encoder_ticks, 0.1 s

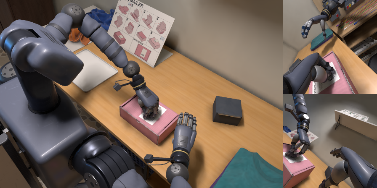R joints -12 75 -23 137 -52 -23 108, 441 -191 946, 64 38 -67, 57 34 75, 96, tips 15 -12 123, 21 105 124, 4 106 126, -13 107 122, -28 104 102. L joints 105 24 -131 104 -38 18 126, 443 -12 867, -5 -9 -99, -4 100 -9, 0, tips 12 -53 118, 24 -43 123, 2 -54 125, -12 -51 122, -27 -53 109. Torso joints 667. Base. Camera -92 -463 1752, 51 46 -73, 70 -71 4
1910,2900,1783,3607,1454,1789,3282,96,15,-12,123,21,105,124,4,106,126,-13,107,122,-28,104,102,3238,2317,560,3226,1619,2252,3486,0,12,-53,118,24,-43,123,2,-54,125,-12,-51,122,-27,-53,109,667,0,0,2048

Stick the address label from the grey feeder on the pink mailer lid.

1906,2903,1785,3610,1452,1786,3284,96,15,-12,123,21,106,124,4,106,126,-13,107,122,-28,103,103,3265,2328,564,3237,1631,2275,3492,0,11,-45,121,25,-50,126,3,-54,126,-12,-51,122,-27,-53,109,667,0,0,2048
